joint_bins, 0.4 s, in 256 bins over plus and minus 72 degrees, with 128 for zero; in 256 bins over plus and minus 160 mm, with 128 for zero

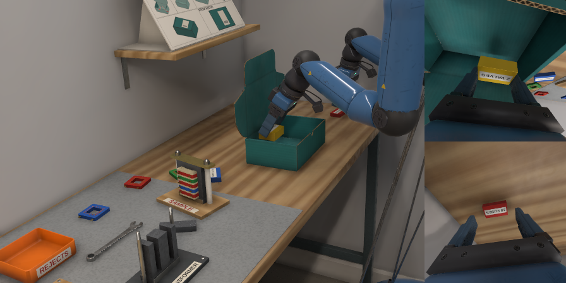R joints 31 -5 112 5 -95 -24, 402 -383 57, 21 -2 -98, 10 100 0, 83. L joints -30 -4 112 -16 -82 30, 473 54 91, 50 2 -87, -2 100 0, 68. Torso joints 722. Base. Camera -143 1323 595, 51 -78 -36, -85 -52 -7

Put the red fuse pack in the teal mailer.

128 128 128 128 128 128 225 127 128 127 128 129 129 175 128 128 128 128
